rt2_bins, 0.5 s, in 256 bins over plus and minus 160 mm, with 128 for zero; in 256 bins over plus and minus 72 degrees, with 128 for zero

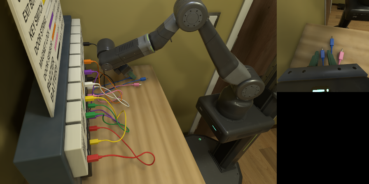R 507 -270 21, -59 -11 -80, -20 98 1, 28. Camera 746 486 643, -26 -69 -68, -96 29 7

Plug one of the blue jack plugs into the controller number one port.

0 128 128 128 128 128 128 255
